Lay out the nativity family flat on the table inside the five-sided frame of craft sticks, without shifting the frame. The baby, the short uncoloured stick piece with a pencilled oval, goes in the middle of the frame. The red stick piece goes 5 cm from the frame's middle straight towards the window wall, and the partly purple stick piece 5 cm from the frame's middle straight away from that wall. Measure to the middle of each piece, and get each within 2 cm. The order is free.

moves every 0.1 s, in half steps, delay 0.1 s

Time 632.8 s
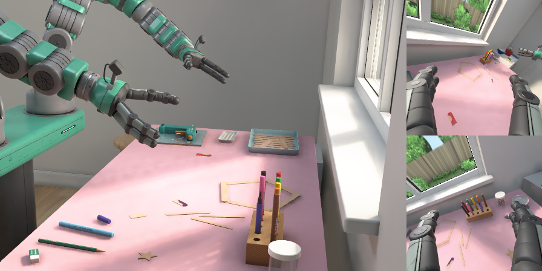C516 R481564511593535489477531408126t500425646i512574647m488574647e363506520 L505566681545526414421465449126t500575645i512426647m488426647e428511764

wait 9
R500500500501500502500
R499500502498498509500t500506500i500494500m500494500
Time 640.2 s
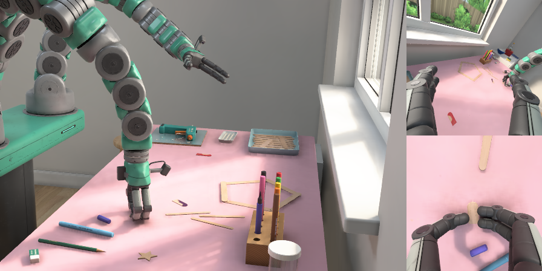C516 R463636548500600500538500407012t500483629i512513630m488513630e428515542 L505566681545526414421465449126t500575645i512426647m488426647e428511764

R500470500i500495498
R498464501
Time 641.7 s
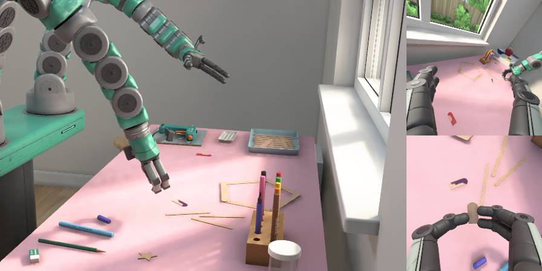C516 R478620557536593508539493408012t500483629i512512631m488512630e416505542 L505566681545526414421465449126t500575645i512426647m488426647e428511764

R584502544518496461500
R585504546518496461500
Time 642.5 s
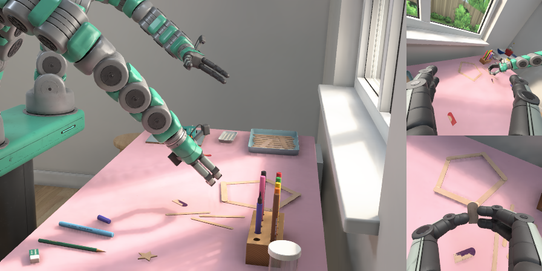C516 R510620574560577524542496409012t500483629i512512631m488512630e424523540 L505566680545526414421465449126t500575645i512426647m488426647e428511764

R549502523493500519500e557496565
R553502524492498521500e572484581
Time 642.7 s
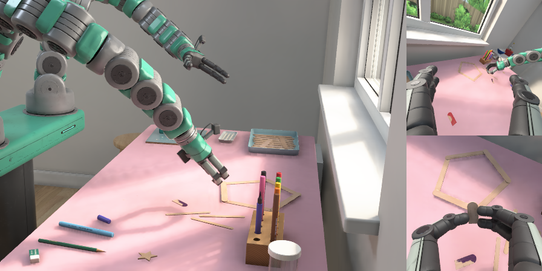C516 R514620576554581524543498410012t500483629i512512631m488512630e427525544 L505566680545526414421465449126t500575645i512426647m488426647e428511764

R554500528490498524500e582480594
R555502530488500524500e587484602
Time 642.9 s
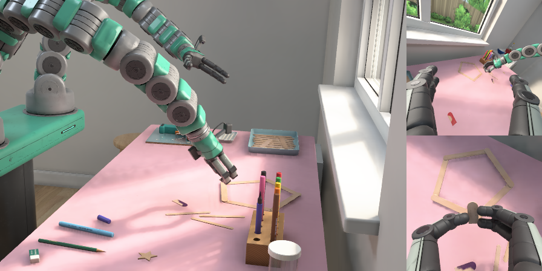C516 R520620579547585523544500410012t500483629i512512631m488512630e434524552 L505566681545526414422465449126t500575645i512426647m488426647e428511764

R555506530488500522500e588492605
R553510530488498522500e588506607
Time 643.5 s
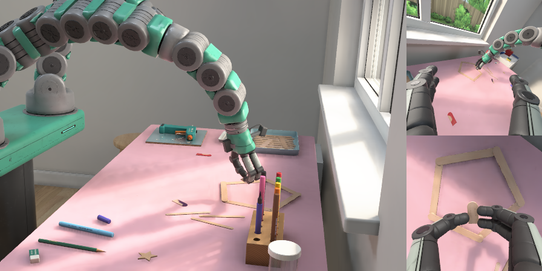C516 R535624587524596512546500411012t500483629i512512631m488512630e461526583 L505566680545526414422465449126t500575645i512426647m488426647e428511764

R530534516487498525500e571556556
R520538513487498525500e566568545
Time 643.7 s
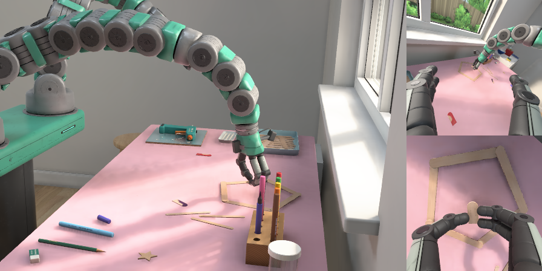C516 R538628589514599508546500411012t500483629i512512631m488512630e469531590 L505566681545526414422465449126t500575645i512426647m488426647e428511764

R511538509487498520500e548568534
R506534505492500515500
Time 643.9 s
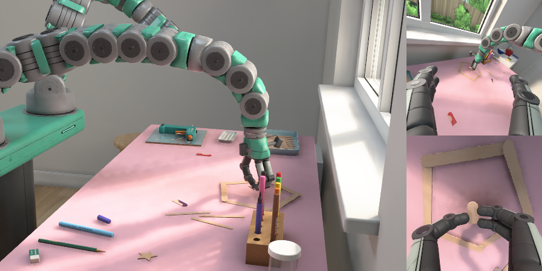C516 R540631590506600503547500412012t500483629i512512631m488512630e476538595 L505566681545526414422465449126t500575645i512426647m488426647e428511764

R502524501496500507500
R499518498t500505498i500496498m500496499
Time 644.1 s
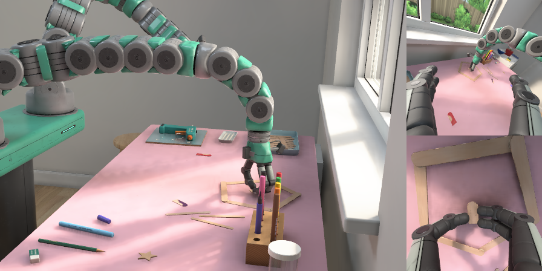C516 R540635590501600501547500412012t500483629i512512631m488512630e480544598 L505566681545526414422465449126t500575645i512426647m488426647e428511764

R500504500t500502499i500498499m500499499
R500500500500500500500t500499500i500501500m500501500
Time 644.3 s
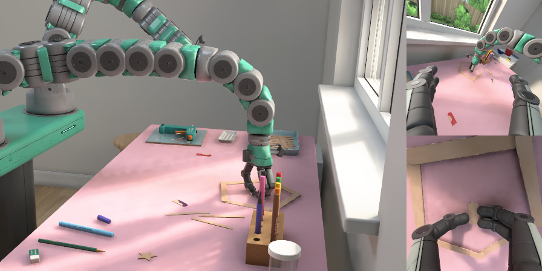C516 R540636590500600500547500412012t500483629i512512631m488512631e480547599 L505566680545526414421465449126t500575645i512426647m488426647e428511764

hold
Rt500497500i500503500m500503500
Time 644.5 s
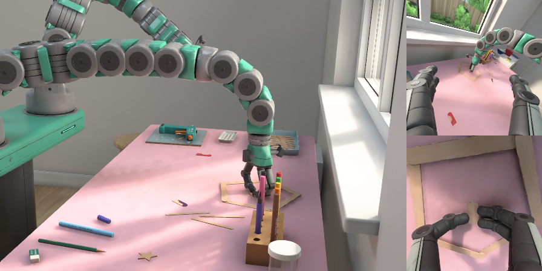C516 R540636590500600500548500412012t500483629i512513630m488513630e480547599 L505566680545526414421465449126t500575645i512426647m488426647e428511764

hold
Rt500497500
hold
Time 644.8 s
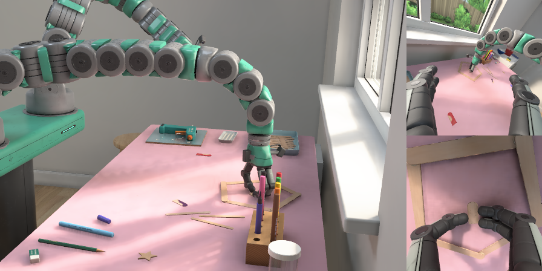C516 R540636590500600500547500412016t500481629i512515630m488515630e480547599 L505566681545526414421465449126t500575645i512426647m488426647e428511764

hold
hold
R500488500501500498500t500501500
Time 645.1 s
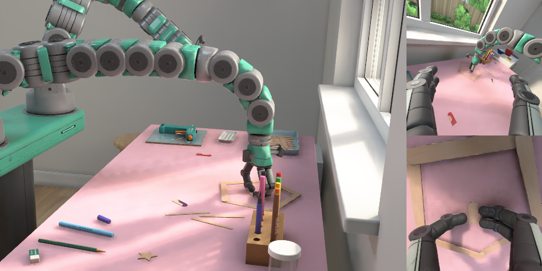C516 R540636590500600500548500412018t500480629i512515630m488515630e480547599 L505566681545526414421465449126t500575645i512426647m488426647e428511764

R499474498502502493500t500499500i500503500m500503500
R494464495504510484500t500496500i500508500m500508500e468442491
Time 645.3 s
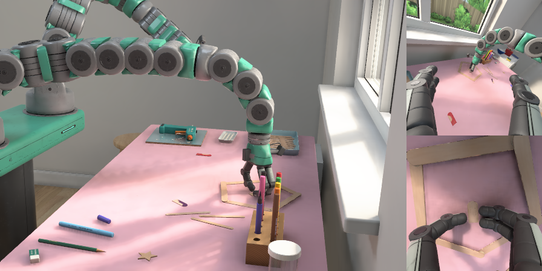C516 R540634590502600501547500412018t500480629i512515630m488515630e480546598 L505566681545526414421465449126t500575645i512426647m488426647e428511764

R488462495506518479500m500507500
R482456495508522477500
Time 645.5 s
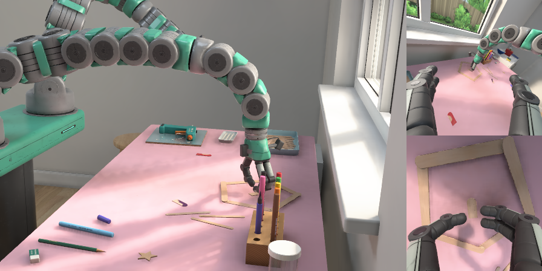C516 R540631590508600502543498410024t500478629i512519630m488519630e477540597 L505566681545526414421465449126t500575645i512426647m488426647e428511764

R477456492508522479500 L500500500
R472460492508522479500
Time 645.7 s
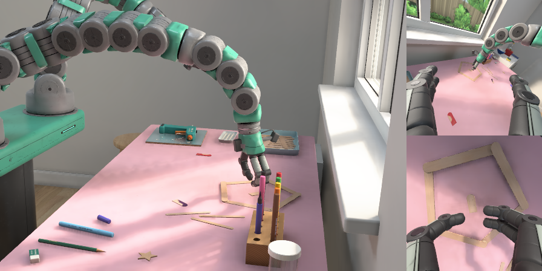C516 R538626589517598504535498406029t500476629i512523630m488522630e471531594 L505566680544526414421465449126t500575645i512426647m488426647e428511764

R467468489510522478500
R462480486512524478500
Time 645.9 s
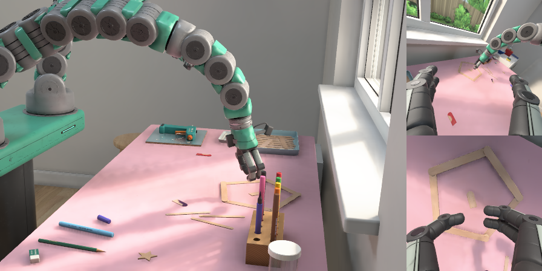C516 R535622588525597505527498404030t500476629i512523631m488523630e465524589 L505566681545526414421465449126t500575645i512426647m488426647e428511764

R458490485514524477500
R456498486514524477500
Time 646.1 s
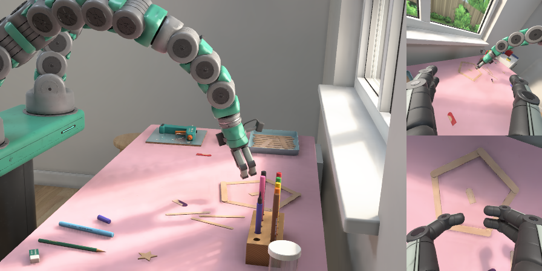C516 R531620587534594507518500402030t500476629i512523631m488523630e458519582 L505566681545526414421465449126t500575645i512426647m488426647e428511764

R454498485515524475500
R451502483517524474500
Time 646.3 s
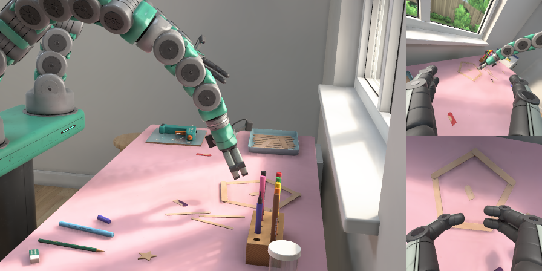C516 R527620586543590508510504401030t500476629i512523631m488523630e452515575 L505566681545526414421465449126t500575645i512426647m488426647e428511764

R451502481520522475500
R448506480520522477500
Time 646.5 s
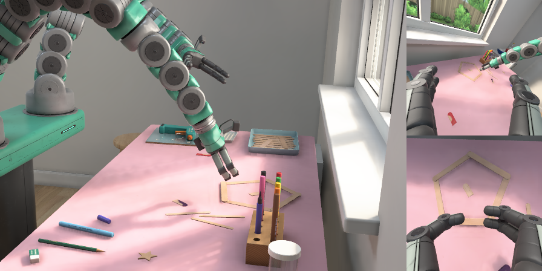C516 R521619584552585509502510400030t500476629i512523631m488523630e447512571 L505566681545526414421465449126t500575645i512426647m488426647e428511764

R450506479522522477500
R449506477520522477500 L500500500
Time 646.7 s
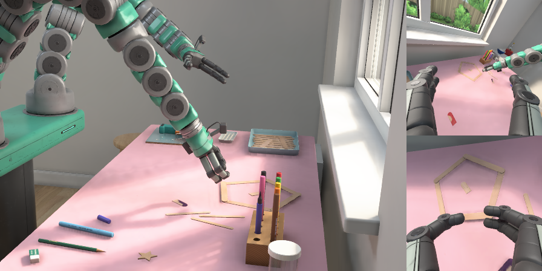C516 R516620582560579511495517402030t500476629i512523631m488523630e443511570 L505566681545526414421465449126t500575645i512426647m488426647e428511764

R452502479519522486500
R453502481518522497500
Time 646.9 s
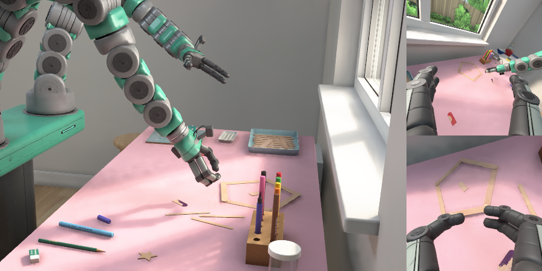C516 R511620580567573511488525404030t500476629i512523631m488523630e439511567 L505566681545526414421465449126t500575645i512426647m488426647e428511764

R454502485516522512500
R458500483512522526500
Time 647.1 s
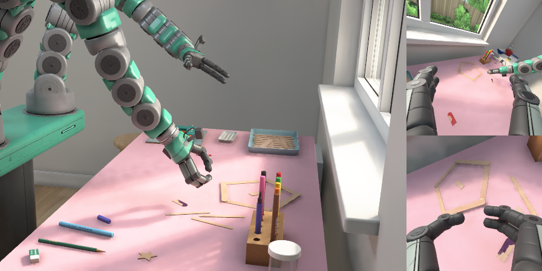C516 R506620578568573510480531407030t500476629i512523631m488523630e435511565 L505566681545526414421465449126t500575645i512426647m488426647e428511764

R458500483511522530500
R458500483509522531500
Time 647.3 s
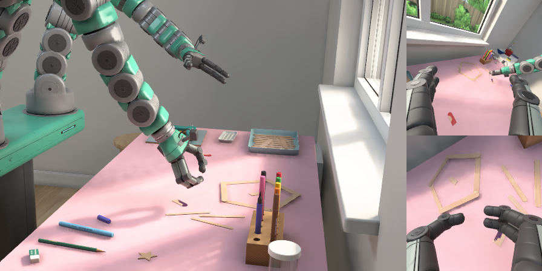C516 R501620577561579508470532410030t500476629i512523631m488523630e433509564 L505566681545526414421465449126t500575645i512426647m488426647e428511764

R460504485509522531500
R464512486507524531500
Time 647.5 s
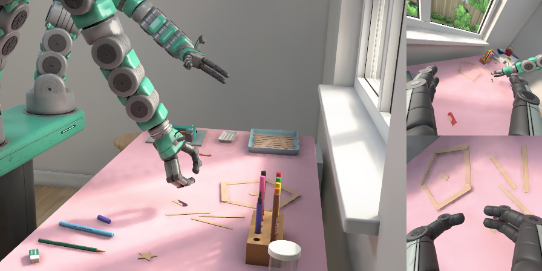C516 R496620575553585506459532414030t500476629i512523631m488523630e432506565 L505566681545526414421465449126t500575645i512426647m488426647e428511764

R467524489508526533500
R472530492508526533500
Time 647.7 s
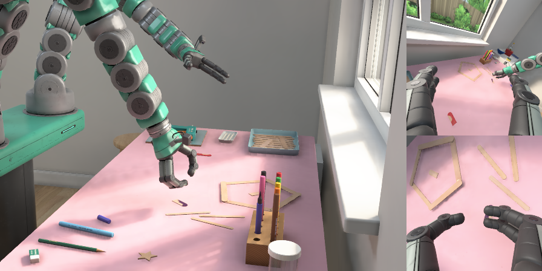C516 R492622573544590505448529420030t500476629i512523631m488523630e432504567 L505566681545526414421465449126t500575645i512426647m488426647e428511764

R481530493505526530500
R489526493502524529500
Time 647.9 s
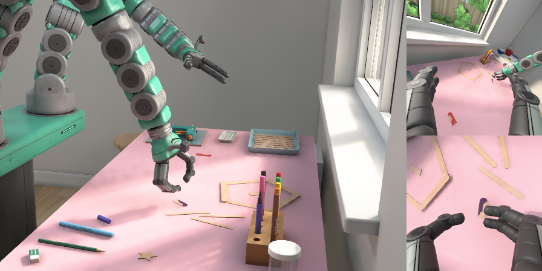C516 R489626572534594504437525426030t500476629i512523631m488523630e435504569 L505566681545526414422465449126t500575645i512426647m488426647e428511764

R493524498502520527500
R498518501502516520500
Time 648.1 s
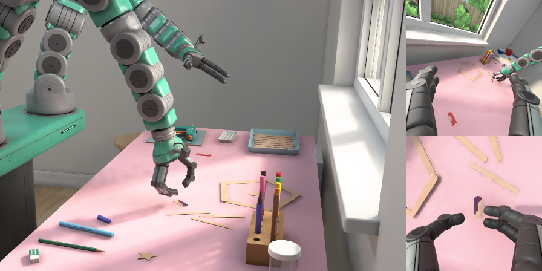C516 R488628572524597502429519432030t500476629i512523631m488523630e440505572 L505566681545526414422465449126t500575645i512426647m488426647e428511764

R502508499501510510500
hold
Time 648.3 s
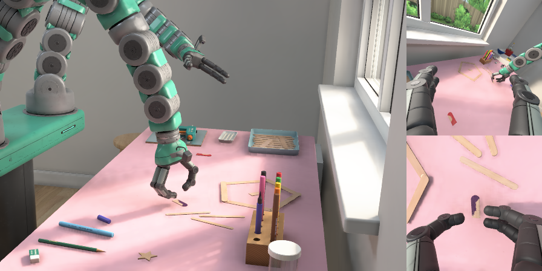C516 R488630572518598502425515436030t500476629i512523631m488523630e443507574 L505566681545526414422465449126t500575645i512426647m488426647e428511764

hold
R502502499499500502500
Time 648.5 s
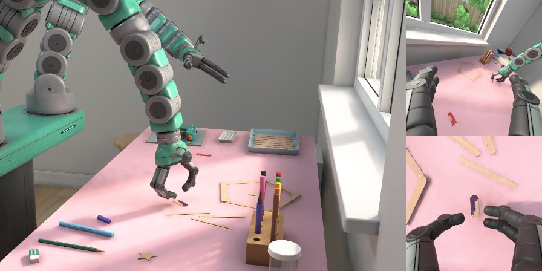C516 R488630572517598502424515437030t500476629i512523631m488523630e444507575 L505566681545526414421465449126t500575645i512426647m488426647e428511764

R502510499498500515500e523512501
R503518497499502525500e542524506
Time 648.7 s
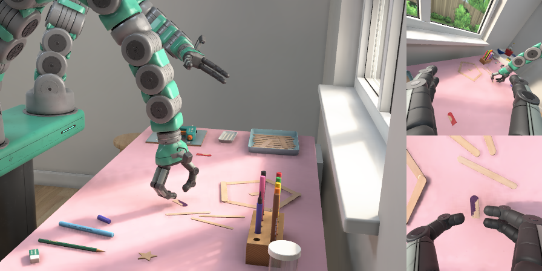C516 R488631572516599501424513437030t500476629i512523631m488523630e444507575 L505566681545526414421465449126t500575645i512426647m488426647e428511764

R503524497499502523500e543530510
R500528500499502517500
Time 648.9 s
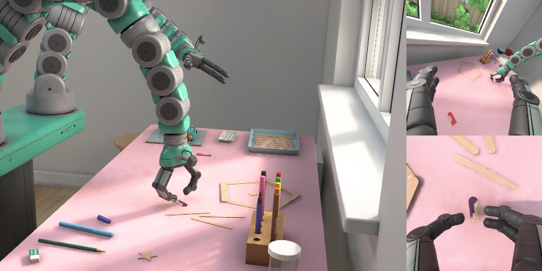C516 R488633571506600501422505437030t500476629i512523631m488523630e449509575 L505566681545526414422465449126t500575645i512426647m488426647e428511764

R502520499498500509500
R500514500
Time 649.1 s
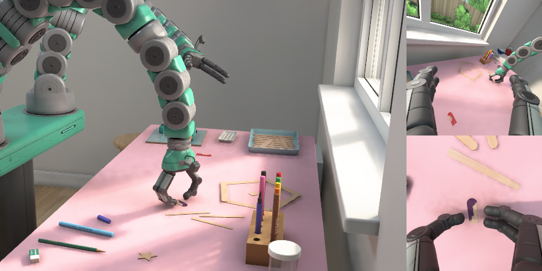C516 R488635571501600500422501438030t500476629i512523631m488523630e452513576 L505566681545526414422465449126t500575645i512426647m488426647e428511764

hold
hold
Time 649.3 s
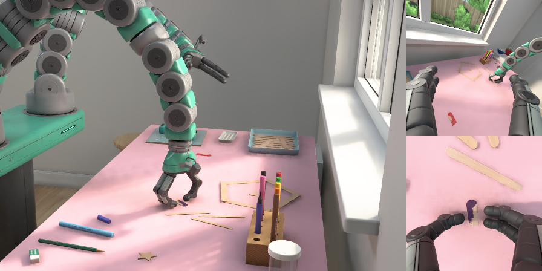C516 R488636571500600500422500437030t500476629i512523630m488522630e454514576 L505566681545526414421465449126t500575645i512426647m488426647e428511764

R500504500t500506500i500496500m500496500
hold
Ri500496501m500496501
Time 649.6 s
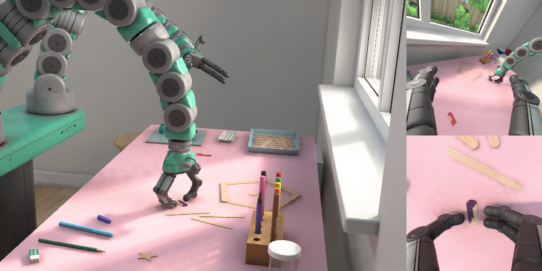C516 R488636571500600500422500437029t500477629i512523630m488522630e454514577 L505566681545526414421465449126t500575645i512426647m488426647e428511764

Rt500503501i500496501m500496501
Ri500496501m500496501
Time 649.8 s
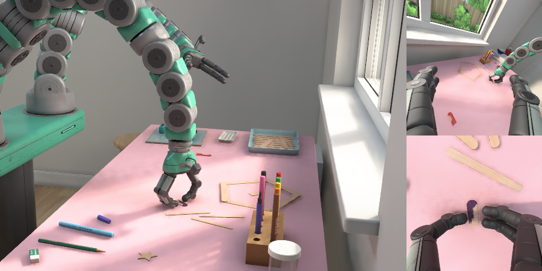C516 R488636571500600500422500437021t500481629i512520630m488519630e454514577 L505566681545526414421465449126t500575645i512426647m488426647e428511764

Rt500502500i500495500m500495500
Rt500503500i500495500m500495500
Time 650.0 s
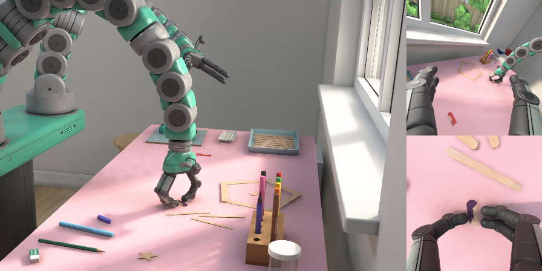C516 R488636571500600500422500437018t500482629i512518630m488517630e454514577 L505566681545526414421465449126t500575645i512426647m488426647e428511764

Rt500503500i500495500m500495500
R498504501t500503500i500495500m500495500
